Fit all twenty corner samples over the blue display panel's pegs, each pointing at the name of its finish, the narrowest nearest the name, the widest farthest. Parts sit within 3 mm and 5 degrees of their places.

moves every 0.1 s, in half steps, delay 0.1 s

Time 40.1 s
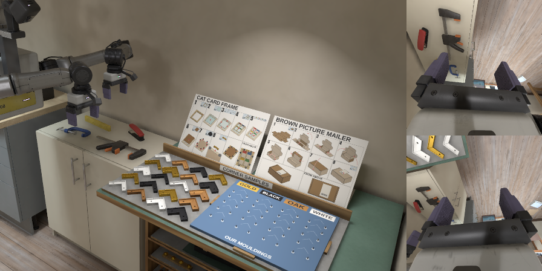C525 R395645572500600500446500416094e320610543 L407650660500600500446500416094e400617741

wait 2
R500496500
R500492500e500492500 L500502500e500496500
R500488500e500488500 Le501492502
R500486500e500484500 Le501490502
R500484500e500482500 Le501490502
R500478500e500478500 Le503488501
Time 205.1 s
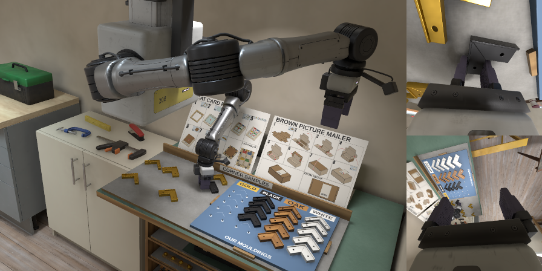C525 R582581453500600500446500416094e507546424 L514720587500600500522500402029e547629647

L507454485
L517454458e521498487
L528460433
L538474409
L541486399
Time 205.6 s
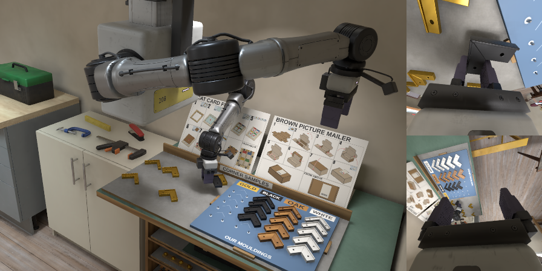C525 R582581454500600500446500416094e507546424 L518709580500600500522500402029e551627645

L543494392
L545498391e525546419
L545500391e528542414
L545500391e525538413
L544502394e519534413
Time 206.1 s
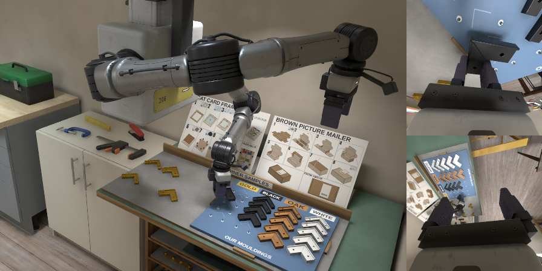C525 R582581454500600500446500416094e507546424 L529707553500600500522500402029e557639626

L544504396e516528412
L544510400e513524415
L538514409e509520421
L528516429
L520516453
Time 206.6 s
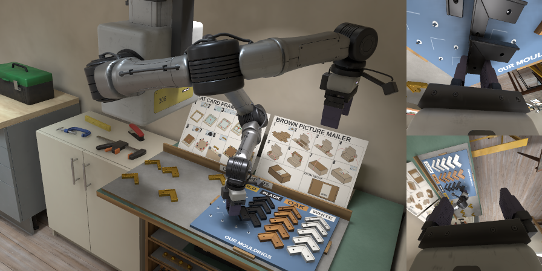C525 R582581453500600500446500416094e507546424 L541709527500600500522500402029e561647604

L511514477
L503508490
L499504498
L500502500
hold
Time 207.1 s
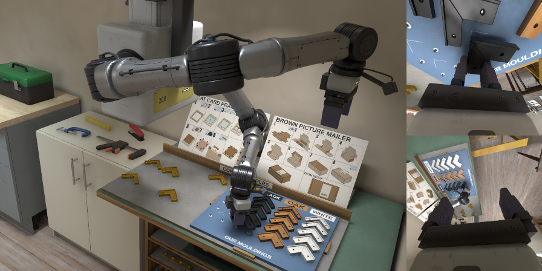C525 R582581454500600500446500416094e507546424 L543712520500600500522500402029e561648598

hold
hold
L500506500
L500512500
L500516500
L500516500
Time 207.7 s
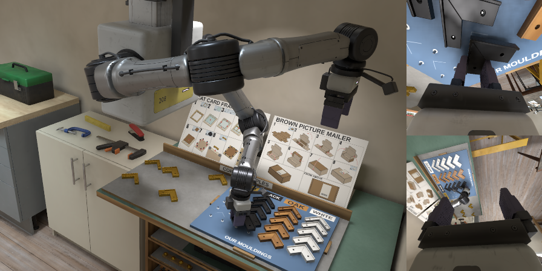C525 R582581454500600500446500416094e507546424 L543713520500600500522500402029e560649598

L500516500
L498516501
L500514500
L500512500
hold
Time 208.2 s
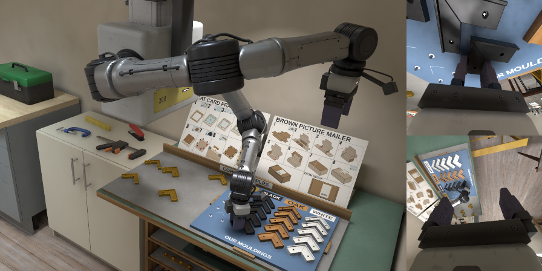C525 R582581454500600500446500416094e507546424 L543718520500600500522500402029e559650597

hold
hold
L500502500500500500510
L500502500500500500504
hold
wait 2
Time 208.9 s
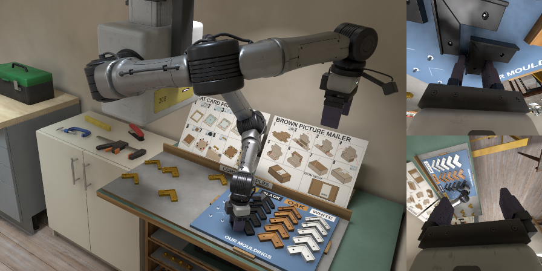C525 R582581454500600500446500416094e507546424 L543719520500600500522500402034e559650597

hold
hold
L500482500
L498464501
L498452505e517486507
L490452514
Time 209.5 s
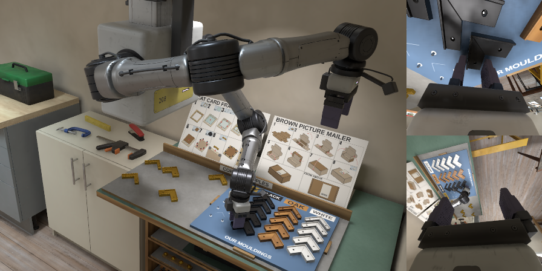C525 R582581454500600500446500416094e507546424 L543714520500600500522500402033e559649598

L474456534
L454466556500500500491
L438482577
L430494585e479494567
L427500589e477492567
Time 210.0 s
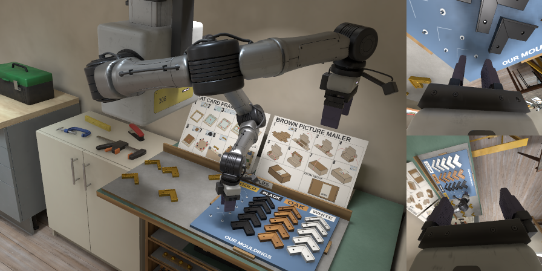C525 R582581453500600500446500416094e507546424 L533705533501600500522500402033e559647608

L429500588e472490567
L428500591e468488568
L428500591e468486566
L427500589e465484565
L427500589e465482563
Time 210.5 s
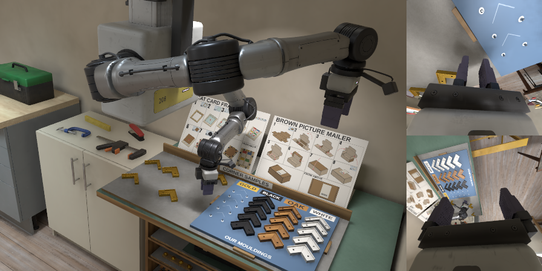C525 R582581454500600500446500416094e507546424 L514705556501600500522500402024e552644625

L427500589e466480560
L429502588e465478559
L429500588e464474555
L427500589e465472552
L427500589e466474550
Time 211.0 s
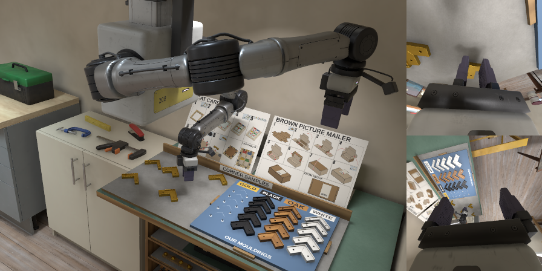C525 R582581453500600500446500416094e507546424 L495705579501600500522500402024e542638641

L428502591e465474546
L429500588e468474543
L429500590e469474538
L427500589501498502500e467476534
L428500591e466478531
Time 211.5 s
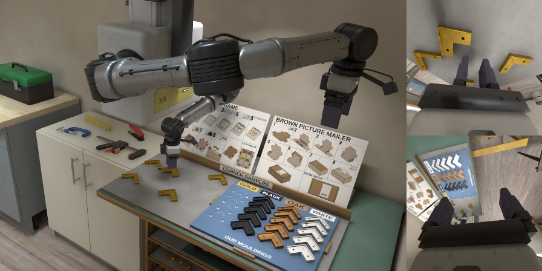C525 R582581453500600500446500416094e507546424 L476705602501600500522500402024e534632652

L427504589e466484524
L429512588e464490519
L431520583e462496513
L441526573e465502508
L454528556
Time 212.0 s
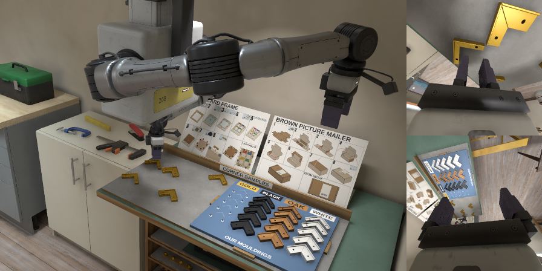C525 R582581454500600500446500416094e507546424 L457708624500600500523500403024e524628658

L469526538
L484520520500500500500e479498507
L494514508e484496508
L499508503e491496505
hold
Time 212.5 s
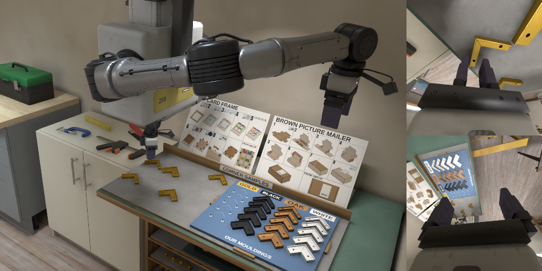C525 R582581454500600500446500416094e507546424 L451713631500600500523500403024e518629659

hold
L500500500
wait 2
L500510500
L500520500500502500500e489504499
L499528498e482502502
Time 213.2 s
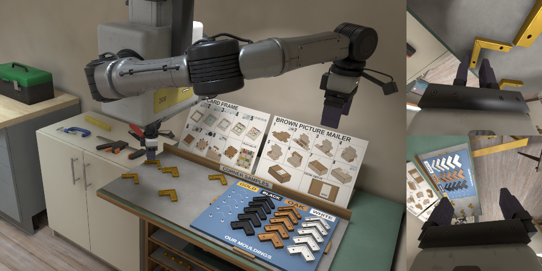C525 R582581454500600500446500416094e507546424 L452715631500600500522500403024e517629659

L498530501e483504500
L500526500e487504498
L502518499e489502499
L500508500
hold
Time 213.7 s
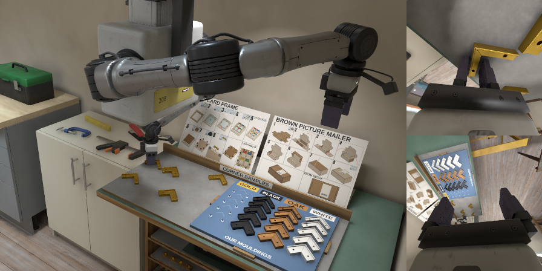C525 R582581453500600500446500416094e507546424 L452721631500600500522500402024e514630659

hold
L500500500500500500476
hold
hold
hold
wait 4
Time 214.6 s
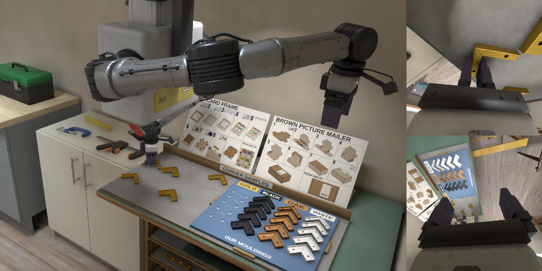C525 R582581454500600500446500416094e507546424 L451721631500600500522500402014e513630659

hold
hold
L500484500
L500466500
L506452498
L516448490
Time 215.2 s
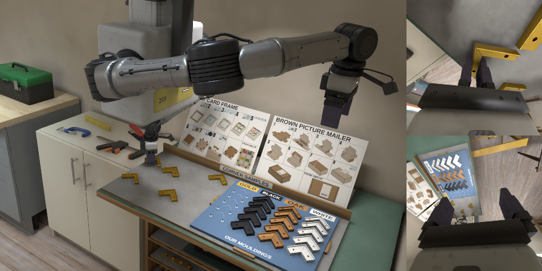C525 R582581454500600500446500416094e507546424 L451717631500600500522500402013e514628660

L541452477
L564458465
L586470454e559476501
L595482444e563482493
L601494442e560486490
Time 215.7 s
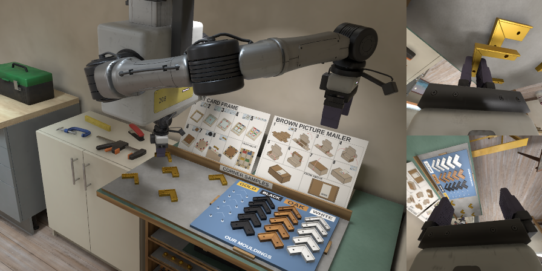C525 R582581454500600500446500416094e507546424 L466706623500600500522500402013e524621663

L603498441e556484489
L603500443e552486486
L601500442e550488485
L603502441
L601502442
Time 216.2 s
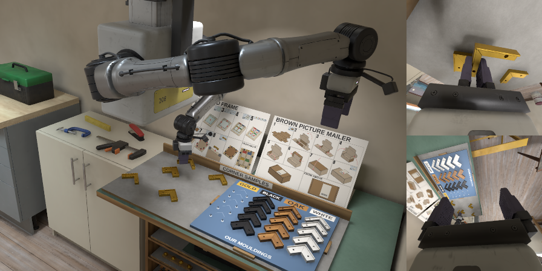C525 R582581454500600500446500416094e507546424 L493706608500600500522500402013e538617660

L603500443
L603500443
L603500441
L601500442e540500474
L601504444e539502472
